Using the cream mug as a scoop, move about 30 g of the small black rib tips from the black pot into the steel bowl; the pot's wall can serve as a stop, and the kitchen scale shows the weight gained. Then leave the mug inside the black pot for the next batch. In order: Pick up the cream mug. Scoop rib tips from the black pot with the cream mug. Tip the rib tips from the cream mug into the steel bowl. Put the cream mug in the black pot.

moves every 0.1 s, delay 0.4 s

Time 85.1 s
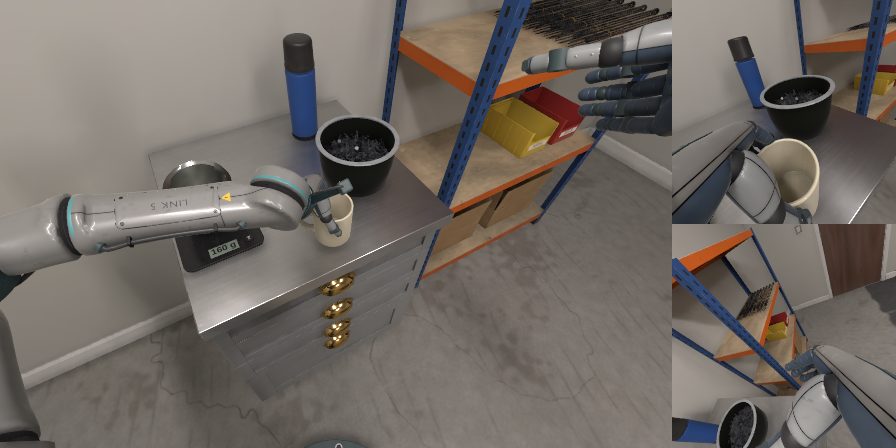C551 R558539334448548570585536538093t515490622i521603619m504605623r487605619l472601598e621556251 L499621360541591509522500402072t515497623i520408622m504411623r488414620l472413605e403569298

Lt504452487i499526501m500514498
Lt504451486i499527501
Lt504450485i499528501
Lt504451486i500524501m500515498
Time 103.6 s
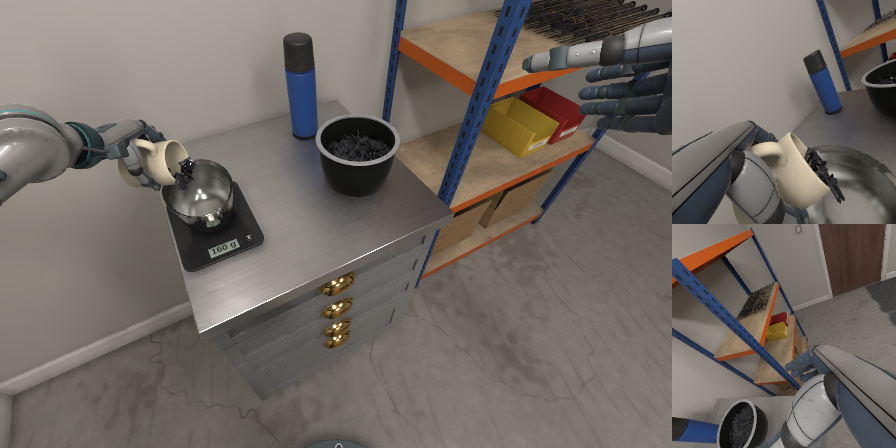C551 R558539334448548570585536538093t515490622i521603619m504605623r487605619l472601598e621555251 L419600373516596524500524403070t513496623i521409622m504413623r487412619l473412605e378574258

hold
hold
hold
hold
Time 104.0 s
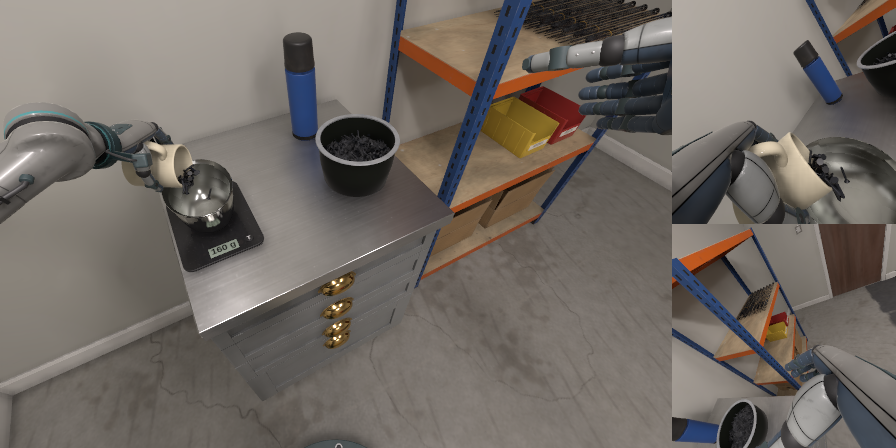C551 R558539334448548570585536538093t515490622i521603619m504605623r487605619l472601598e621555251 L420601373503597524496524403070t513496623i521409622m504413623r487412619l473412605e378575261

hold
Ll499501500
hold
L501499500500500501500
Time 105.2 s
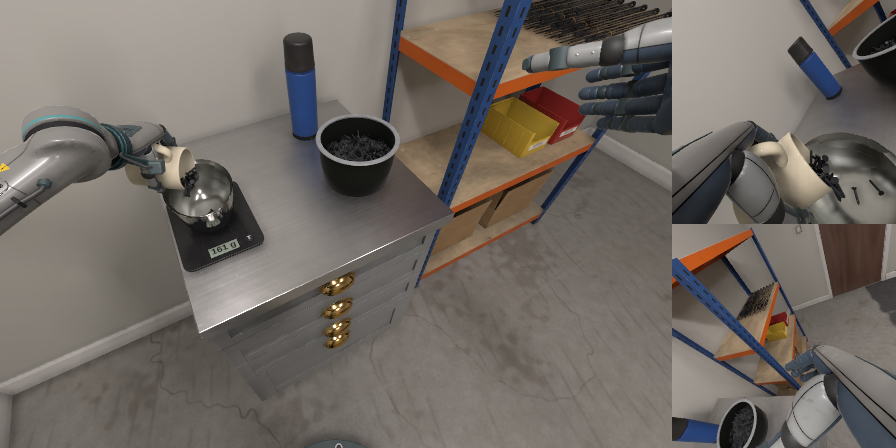C551 R558539334448548570585536538093t515490622i521603619m504605623r487605619l472601598e621555251 L421602373490596525493525403070t513496623i521409622m504413623r487412619l472412605e379575263

L509501499501500515500
L508500499501500514500e507505514
L507499499500501513500e508506514
L506499500500500511500
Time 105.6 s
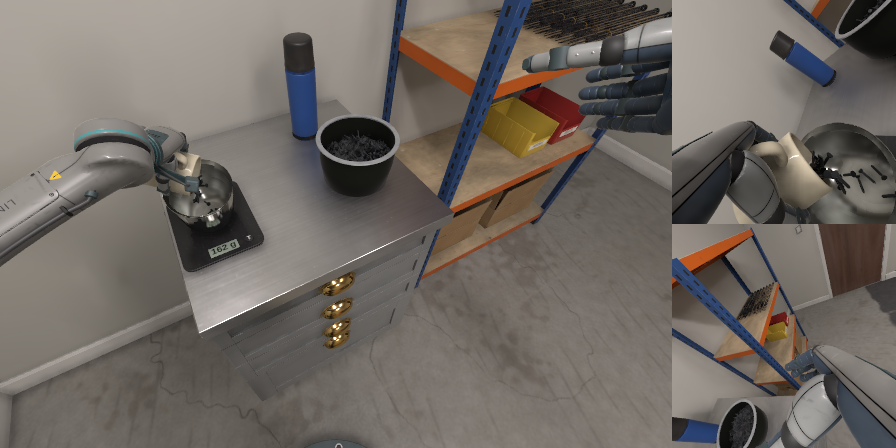C551 R558539334448548570585536538093t515490622i521603619m504605623r487605619l472601598e621555251 L424604373466591526487523403070t513496623i521409622m504413623r487412619l472412605e381576269

L505498500500500509500
L505499499500500506500
L502499499500500503500
hold
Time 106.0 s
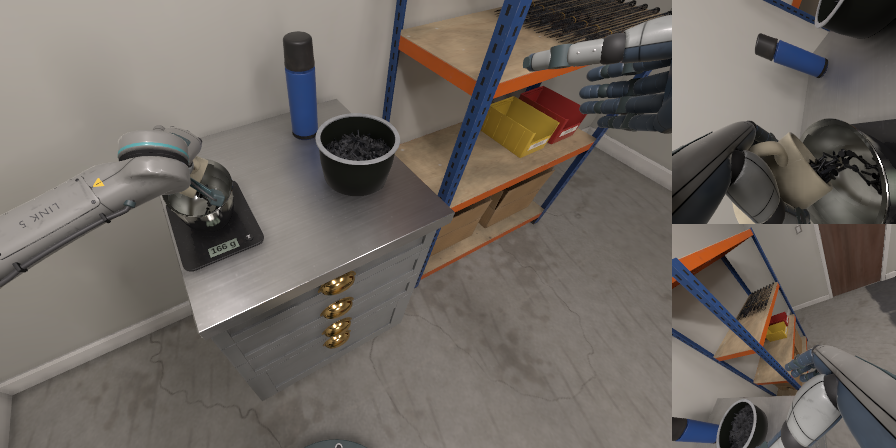C551 R558539334448548570585536538093t515490622i521603619m504605623r487605619l472601598e621555251 L427604373448581527482520404070t513496623i521409622m504413623r487412619l472412605e384578275

hold
hold
hold
L497495500500500493500
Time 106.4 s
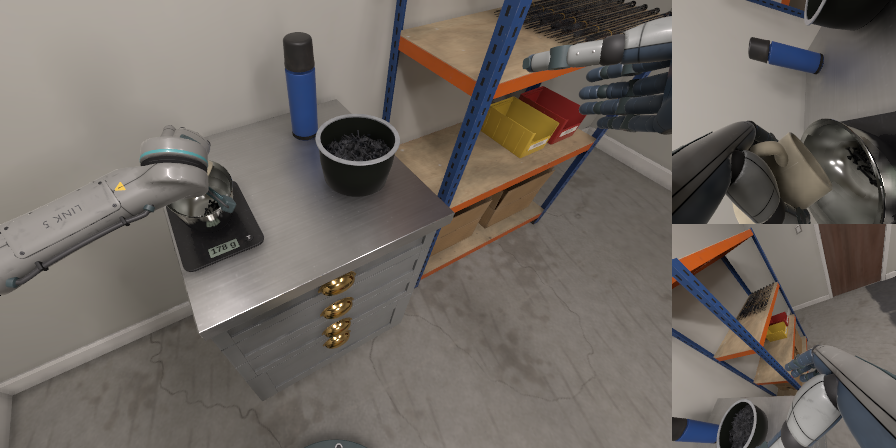C551 R558539334448548570585536538093t515490622i521603619m504605623r487605619l472601598e621555251 L428603373440576527480519404070t513496623i521409622m504413623r487412619l472412605e386579278

L493491500499500486500
L488487500499500480500
L487484500499500477500
L487480500499500475500
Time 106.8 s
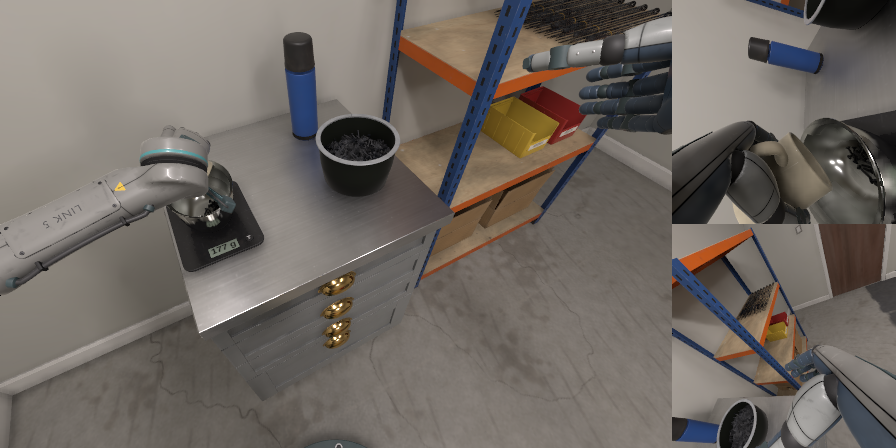C551 R558539334448548570585536538093t515490622i521603619m504605623r487605619l472601598e621555251 L428603373440576527480519404070t513496623i521409622m504413623r487412619l472412605e386579278

L491479502500500477500
L499478506500502481500t503447483r501506500l501501500
L510482510500503487500
L523486516501505493500
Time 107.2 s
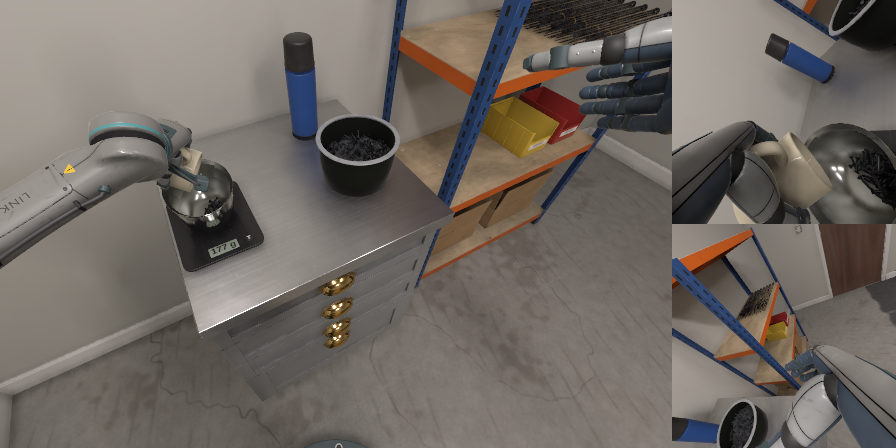C551 R558539334448548570585536538093t515490622i521603619m504605623r487605619l472601598e621555251 L425599373463589526486522403070t514496623i521409622m504413623r487412619l472412605e382576271

L534490522501506497500l500497499e513503530
L541494525502507501500e520505535
L545497527502508503500e523504537
L547497527502509504500t506447483l499500500e527502538
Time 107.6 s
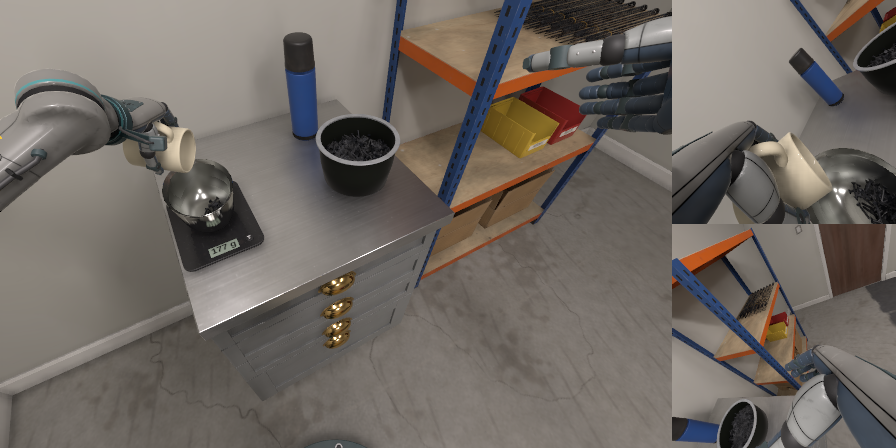C551 R558539334448548570585536538093t515490622i521603619m504605623r487605619l472601598e621555251 L425591376491596525491525404070t513496623i521410622m504413623r488412619l473412605e381574269

L546497527502508504500
L546497527503508503500
L546497527503508503500
L546497527503508504500e537499529
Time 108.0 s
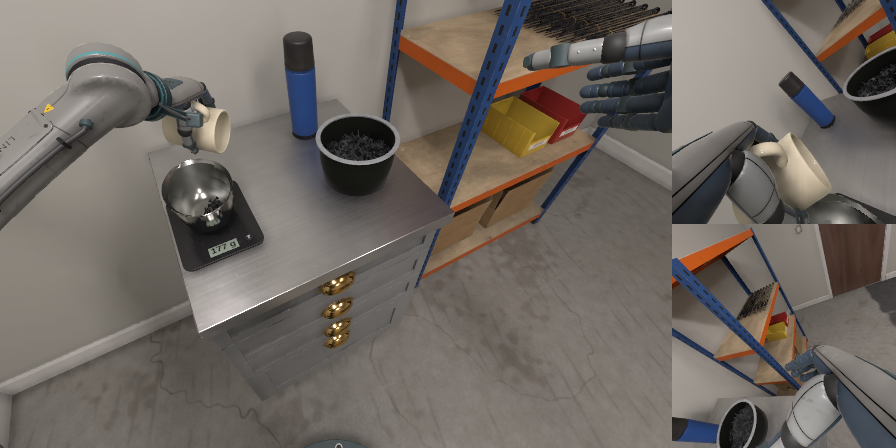C551 R558539334448548570585536538093t515490622i521603619m504605623r487605619l472601598e621555251 L442588386495596528480526406070t512496623i522410622m504413623r488412619l473410604e389575283

L546497527503508504500e539500527
L546497527503509503500i498528500l500499500e541499524
L545497526503508503500
L545497526503508504500
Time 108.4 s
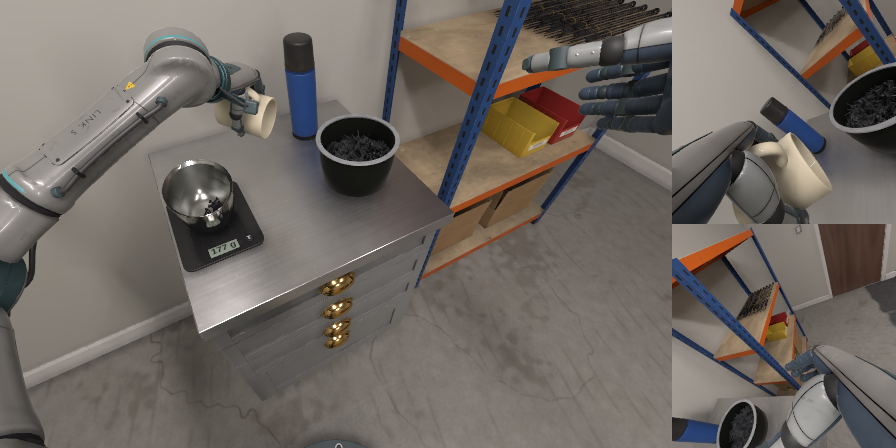C551 R558539334448548570585536538093t515490622i521603619m504605623r487605619l472601598e621555251 L462588398494595531467528410070t512496623i522410622m504413623r488412619l472410604e402574298

L543497523504508506500r500506500l500501500
L538499517506506509500e542495510
L533500510508504513500
L527502502510503516500t506447483l500498499
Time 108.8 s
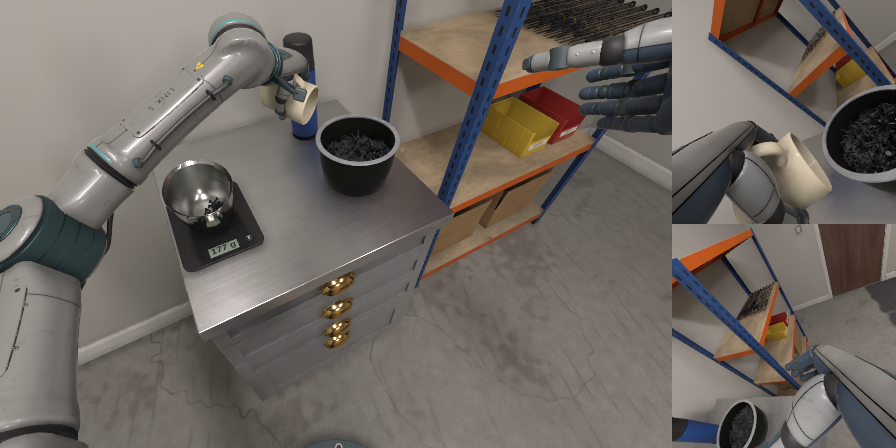C551 R558539334448548570585536538093t515490622i521603619m504605623r487605619l472601598e621555251 L483587410494594535455528415070t512496623i521409622m504413623r488412619l472409604e421574309

L522503497511502518500l500496499
L516505493510500517500
L512504493509500515500
L506502496505500508500
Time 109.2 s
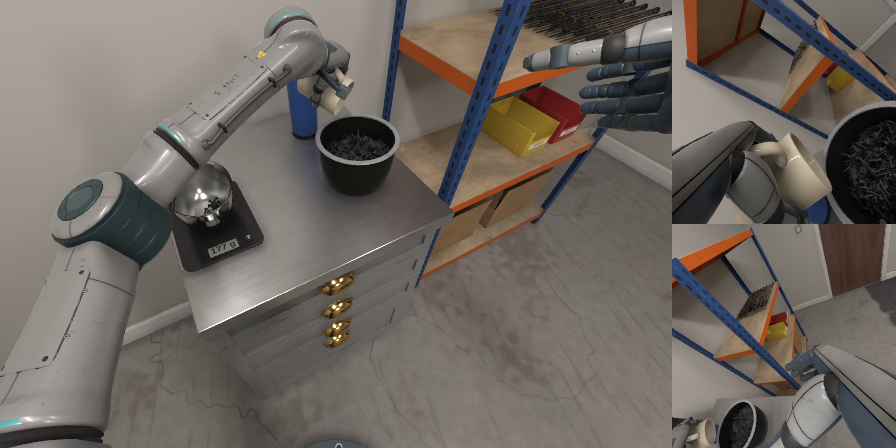C551 R558539334448548570585536538093t515490622i521603619m504605623r487605619l472601598e621555251 L499587418485590542444527422070t512496623i521408622m504413623r488412619l472410604e439570313

L501500498502500503500l500502501
L499499500
hold
Ll500502501
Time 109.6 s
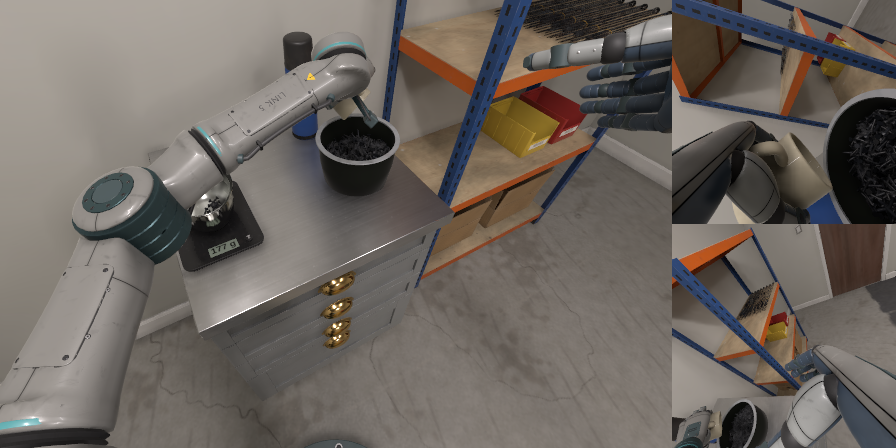C551 R558539334448548570585536538093t515490622i521603619m504605623r487605619l472601598e621555251 L506588417465576555436524427070t513496623i520408622m504413623r488412619l472407603e444569314

L500500499
L501508499500500502500e502506501
L501517499500499504500l500502501e503510500
L503524499501499505500e504511500
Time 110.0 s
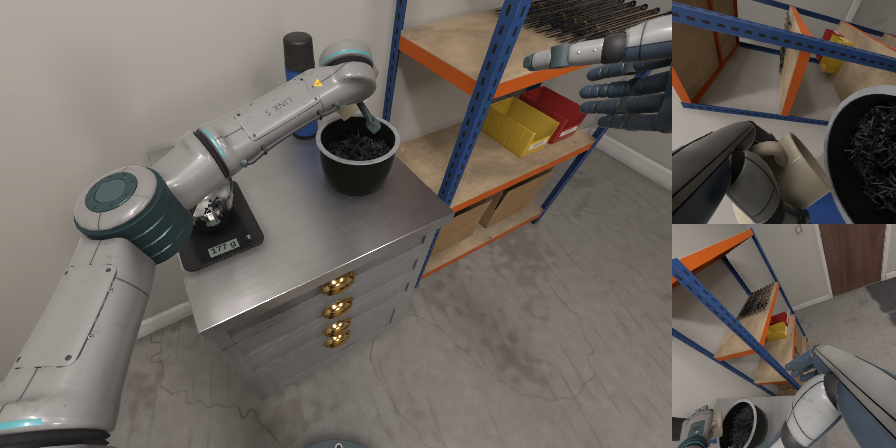C551 R558539334448548570585536538093t515490622i521603619m504605623r487605619l472601598e621555251 L507589417463574556435523427070t513496623i520408622m504413623r488412619l472409603e445569314

L504527499501499506500
L505527498501500505500t504447483l500502501
L504525497501500504500
L504521496
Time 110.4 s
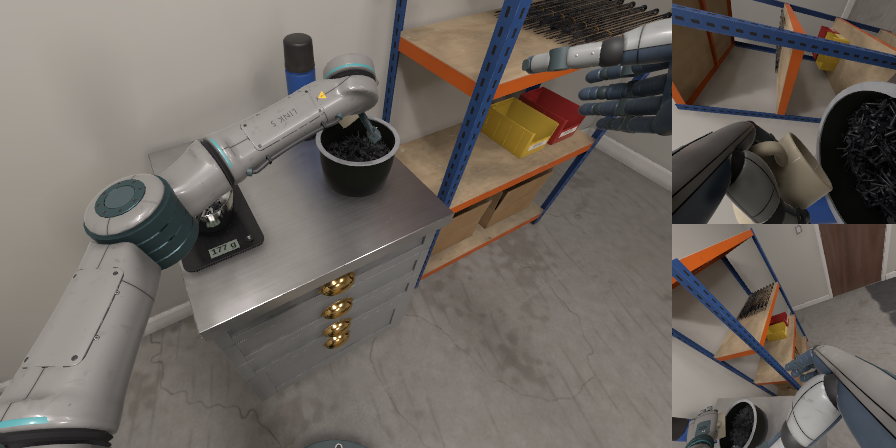C551 R558539334448548570585536538093t515490622i521603619m504605623r487605619l472601598e621555251 L507594417460572556435521427070t513496623i520408622m504413623r488412619l473411604e446572314

L505519496499500500500i500529500l500502501
L506518496498500497500
L506517496498500496500e502511500
L506517496497500495500
